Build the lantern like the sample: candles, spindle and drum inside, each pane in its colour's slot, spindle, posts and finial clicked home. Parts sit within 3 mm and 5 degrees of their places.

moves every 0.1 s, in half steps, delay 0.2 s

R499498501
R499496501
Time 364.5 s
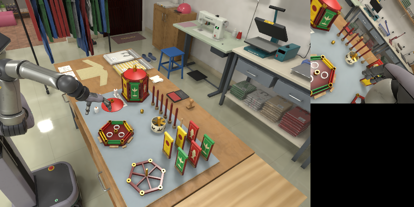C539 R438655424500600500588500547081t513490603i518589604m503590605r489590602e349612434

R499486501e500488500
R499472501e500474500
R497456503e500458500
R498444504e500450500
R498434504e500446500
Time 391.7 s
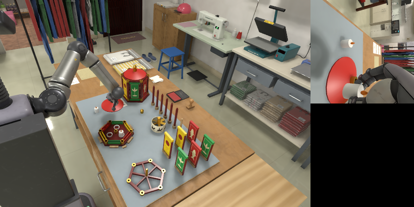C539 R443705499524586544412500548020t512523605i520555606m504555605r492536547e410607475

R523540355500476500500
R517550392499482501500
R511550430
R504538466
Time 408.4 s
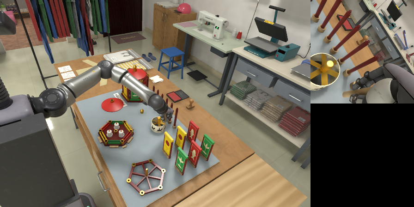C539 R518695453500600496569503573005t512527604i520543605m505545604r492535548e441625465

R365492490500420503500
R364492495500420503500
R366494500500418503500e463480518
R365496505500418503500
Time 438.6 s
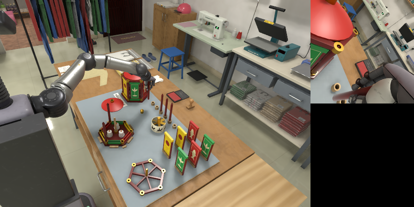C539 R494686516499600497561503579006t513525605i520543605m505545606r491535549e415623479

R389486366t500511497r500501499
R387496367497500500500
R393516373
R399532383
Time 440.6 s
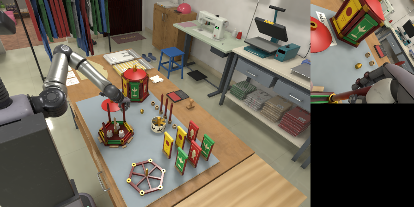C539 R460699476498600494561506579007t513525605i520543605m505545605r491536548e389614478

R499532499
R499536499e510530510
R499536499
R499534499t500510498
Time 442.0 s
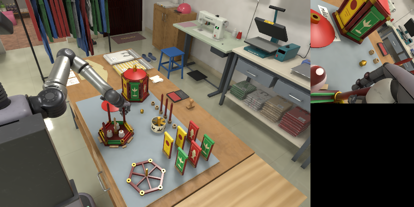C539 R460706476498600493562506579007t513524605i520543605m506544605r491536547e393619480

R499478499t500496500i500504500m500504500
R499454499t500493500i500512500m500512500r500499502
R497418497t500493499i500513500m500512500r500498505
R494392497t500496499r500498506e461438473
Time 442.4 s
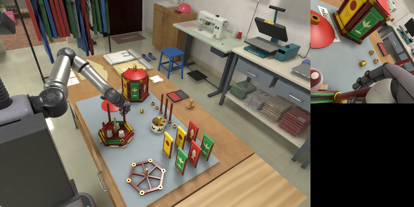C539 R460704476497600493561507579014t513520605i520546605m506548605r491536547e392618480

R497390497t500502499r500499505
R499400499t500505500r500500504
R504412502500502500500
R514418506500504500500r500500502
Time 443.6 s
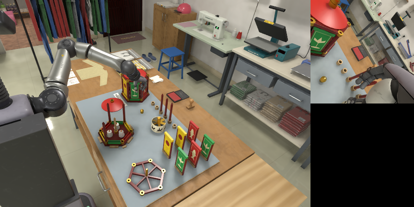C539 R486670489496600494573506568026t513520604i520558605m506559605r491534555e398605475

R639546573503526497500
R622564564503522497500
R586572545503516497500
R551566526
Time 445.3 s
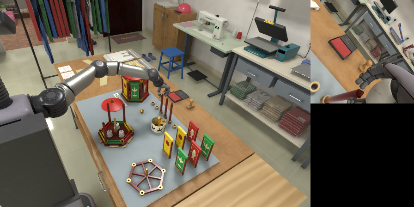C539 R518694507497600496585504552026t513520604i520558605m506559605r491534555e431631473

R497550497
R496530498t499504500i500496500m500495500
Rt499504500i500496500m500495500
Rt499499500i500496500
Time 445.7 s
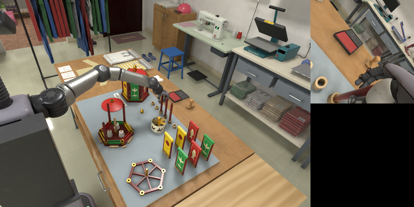C539 R519706507498600497585504552018t513524604i520555605m505555605r491534555e434636472

R499504499t500499500i500496500m500495500
Ri500496500m500495500
Ri500496500m500495500
Ri500495500m500495500
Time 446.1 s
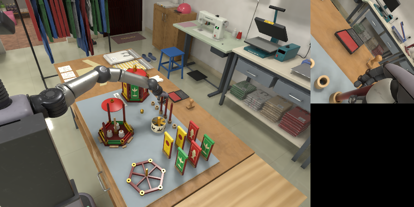C539 R518707507498600497585503552014t512524605i520551605m505550605r491534555e434637472

Ri500495500m501500500
Ri500495500
R497500500t500505499i500499500m500498499
R497492500t501510498i499498499m499495498r500500498
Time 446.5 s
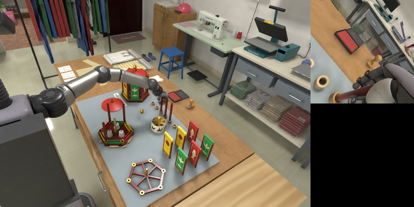C539 R519707507498600497585503552010t513523605i520546605m505546606r491534555e434637472

R497482500t501512497i499497498m499493497
R497460500r500500497
R494438497t500508498m500495498
R484418482500494500500r500500498
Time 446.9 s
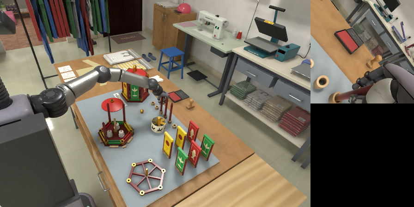C539 R519707507498600497585504552007t513525605i520545605m505546606r491534554e434637472

R467408462500484500500r500500498
R442412429500470500500r500500498e449402510
R419422401500458500500
R400440378500448500500t500510498m499494498r500500498
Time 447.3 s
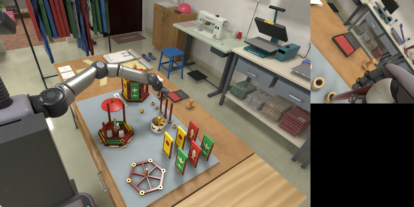C539 R517696505498600497584504555007t513525605i520544605m505546606r492534552e430630474

R390454367500444500500t500511497i499496499m499493497r500501498
R386468363500440500500
R385476362500440500500r500501498
R385482362499440501500
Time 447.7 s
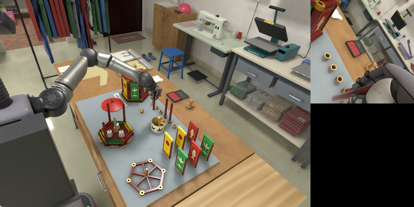C539 R503685488499600496567504574007t513526605i520544605m505545606r492534549e421614474

R385488362499440501500
R382496361499440501500
R383504363499440501500
R387520367499442501500
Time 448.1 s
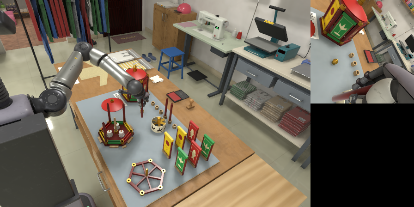C539 R485682466501600496540504592006t513526605i520544605m505545606r491535548e417606472

R397534378499446501500
R421548407500458503500
R446552439500472503500
R470540468t499511496r500501499
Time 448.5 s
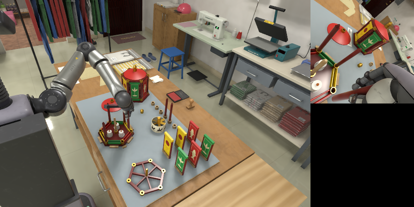C539 R467684445502600496509504600006t513526605i520544605m505545606r491535547e422606470

Rt498508498i499498499m500494497
Rr500501500
Rr500500501
hold
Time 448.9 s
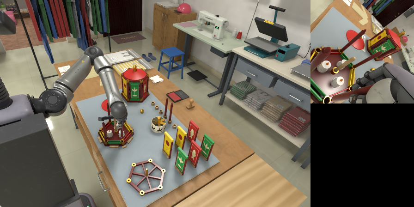C539 R461691437502600497497504600006t512526605i520544605m505545606r491536547e429610468

R499500499
R499508499
R501524499500500503500
R501536499501500504500
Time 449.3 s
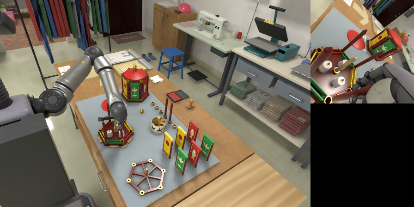C539 R461692437502600496497504600007t512525605i520544605m505545606r491536548e430610468

R501538499
R499536499
R497530500
R497530500
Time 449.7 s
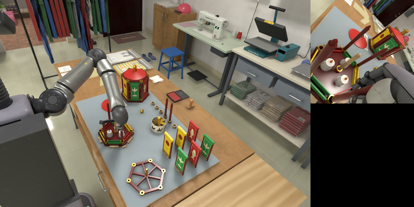C539 R461697437500600497497503600007t512525605i520544605m505545606r491536548e433612467

R497530500
R499532499
R499534499e522508488
R497534500
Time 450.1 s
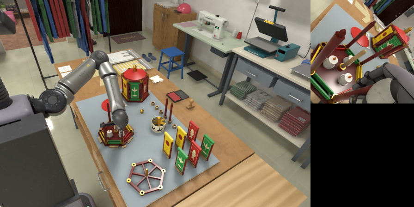C539 R461702437500600497497503600007t512525605i520544605m505545606r491536548e436614466

R497536500
R497536500t500510497i500499499m500494497
R499534499t502511497i499497499
R503502503500500500500t502513497
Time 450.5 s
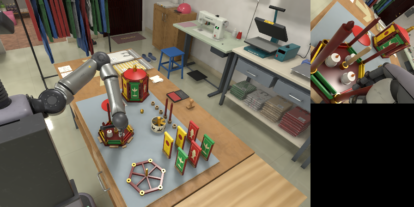C539 R461705437500600497497503600007t512525605i520543605m505545605r491536548e438614465

Rr500500499
hold
R500502500t501513496
hold
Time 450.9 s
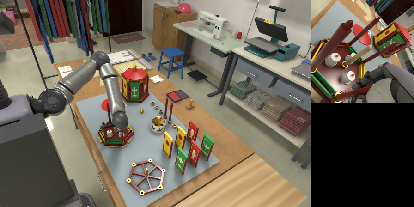C539 R461705437501600496497504600007t513525605i519543605m506545605r491536547e437614465

hold
R500500500
R499498499
R497496500
Rt500508498i500498499m499496498
Rt500502500i500499500m500499500
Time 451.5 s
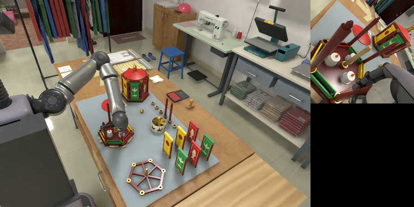C539 R461705437501600496497504600007t513525605i519544605m506545606r492536547e437614465

Rt500499500i500501500m500501500
Rt500498500i500503500m500503500
R499498499t500497500i500504500m500504500
Rt500496499i500508500m500507499r500500501
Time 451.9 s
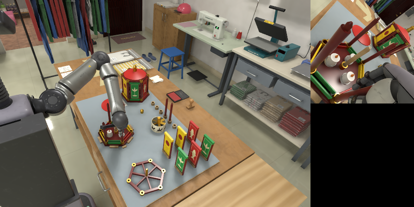C539 R461705437501600496497504600010t512523605i520544605m505546606r492536547e437614465

Rt500493499i500512500m500512499r500499504
Rt500497499i500511500r500498505
Rt500501500r500498506
hold
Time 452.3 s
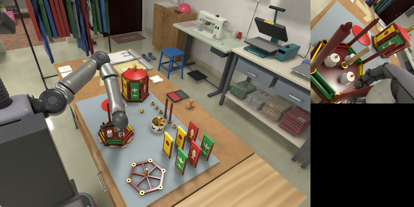C539 R461704437501600497497503600024t512518605i520553605m505555605r492535549e437614465

Rr500500504
Rm500500501
R499494499
R499474499
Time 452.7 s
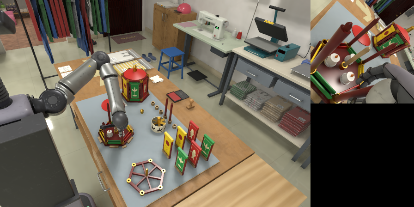C539 R461704437501600496497504600027t512520605i520559605m505559605r492534554e437614465

R499448499
R497414500
R497392500
R496388501e446468518
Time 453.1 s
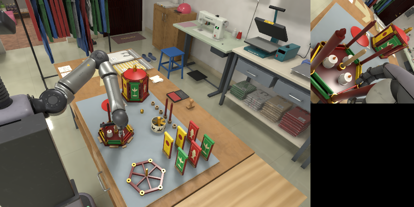C539 R461700437501600497497503600026t512520605i520559605m505559606r492534555e436613466

R501396504e453470511
R514404512500506500500
R537412525500512500500
R573426549500522500500
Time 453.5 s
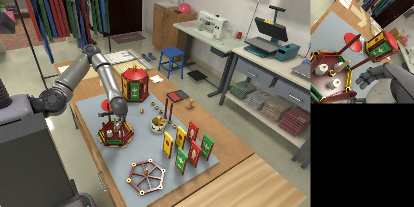C539 R461683437501600497497503600026t512520605i520559605m505559606r492534555e427608469

R605444572500530500500
R629462588500536500500
R638478595501540499500
R641490598501540499500
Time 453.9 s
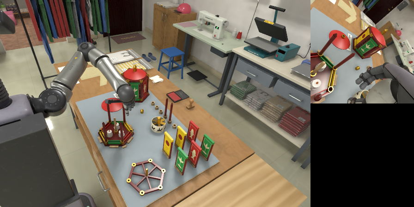C539 R473671445500600496509504600026t512520605i520559605m505559606r492534555e422606470

R641500598501542499500
R641506598501542499500
R642514597501542499500
R642520597502542496500
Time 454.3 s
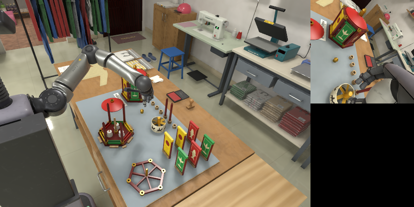C539 R496670460499600496530505595026t512520605i520559605m505559606r492534555e426609470

R638532595502540496500
R630548589502538496500
R610562577502532496500
R577568554503524497500
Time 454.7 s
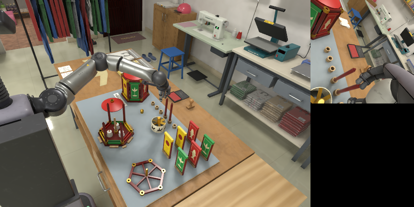C539 R519673476498600495551505586026t512520605i520559605m505559606r492534555e436616467

R544560530
R518540511
hold
hold
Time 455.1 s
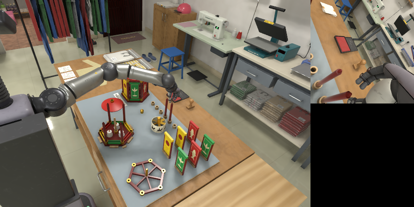C539 R531683484498600496561504579026t512520605i520559605m505559606r492534556e446626461

hold
hold
R497518500499500499500
R497538500
R497566500
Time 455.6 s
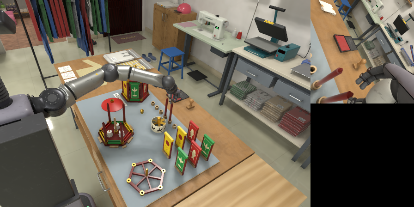C539 R532685485499600497561503579026t512520605i520559605m505559606r492534556e447627460

R500582500
R499588499
R499584499t500505500i500497501m500495500
R497568500t500506500i500496501m500494500
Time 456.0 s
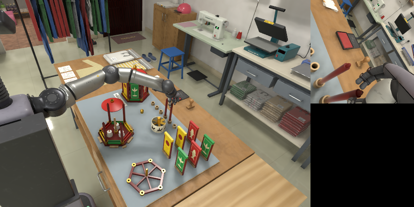C539 R532694485499600496562504579026t512520605i520559605m505559606r492534556e449630459

R496552498t500506500i500495500m500494500
R497530500t500506500i500493500m500494500
Rt500505500i500493500m500494500
Rt500501500i500494500m500494500
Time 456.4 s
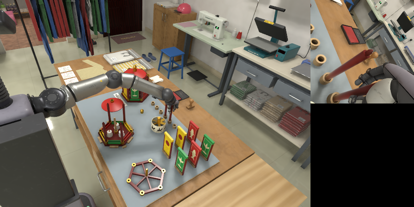C539 R532706485499600496562504579017t513525605i520555606m505554606r492534556e452634456

Rt500500499i500493499m500494499
Ri500493499m500494499
Rt500506498i500498499m500498499
Rt501512498i499498499m500498499r500500499
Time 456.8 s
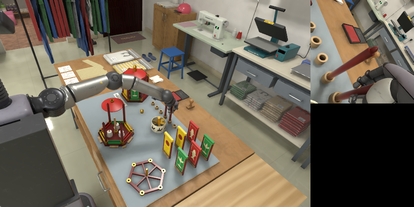C539 R532707485499600496561504579010t512525605i520548606m505547606r492534555e452635455

Rt501516496i499498498m500497498r500500497
Ri499497498
R497502500t501513496
R497494500i499496499m499496498r500500498
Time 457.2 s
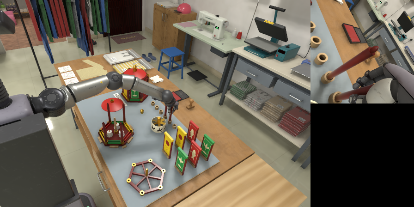C539 R532707485499600496561504579007t513526605i520546605m506546605r492534555e452635455

R497482500r500500498
R499462501r500500498
R497438500t501509497i500497499m500497498r500500498e487476515
R490416498500500500500t500511497r500500498e478462520
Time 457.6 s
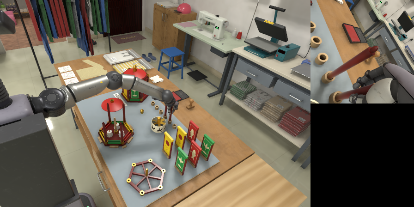C539 R532707485499600496562504579007t513527605i520546605m505546605r492534552e452634456

R478402491t501512497i499497499m500496498r500501498
R448396477t500509498i499497499m500496499r500501498
R414398460m500496498
R380416445t500509497r500501499
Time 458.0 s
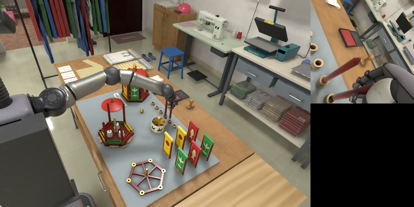C539 R531696484499600496562504579007t513527605i520546605m505547605r492534549e449629459

R357438434t500511497i499496498m499495497
R345464428t501512496i499495498m499494497r500501499
R341482427
R340496425e395446519
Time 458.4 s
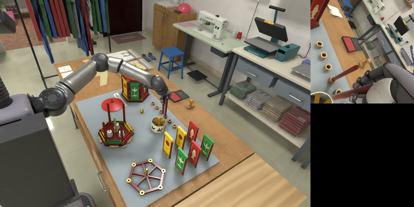C539 R516682477499600496562504579007t513527605i520546605m506547605r492536548e434616469

R340508425499500501500
R350528430
R365548437
R400562454
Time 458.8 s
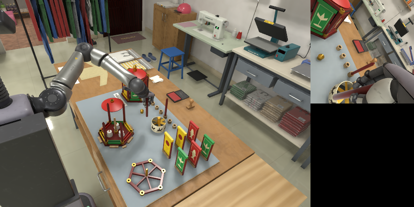C539 R491680466500600497562503579006t513528605i520546605m505547605r492536547e416607473

R437562471
R469544485t500508498i499497499m500496498
R488524492
Rr500500501
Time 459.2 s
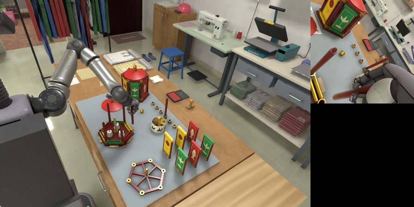C539 R473688458499600496562503579006t513528605i520546605m505547605r492536547e409605474

hold
hold
hold
R499518499497500503500
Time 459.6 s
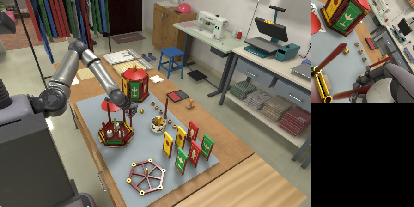C539 R472691457499600496562504579007t513527605i520546605m505547605r492536548e410606474

R500536497496500504500
R500544497
R501542499
R499536499
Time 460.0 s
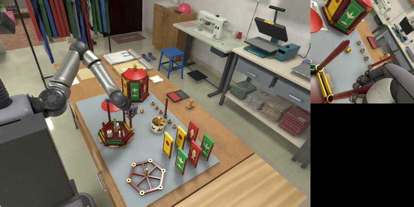C539 R472695457497600494562506578007t513527605i520546605m505547605r492536548e411607474

R497532500
R497534500
R500538500
R499540499
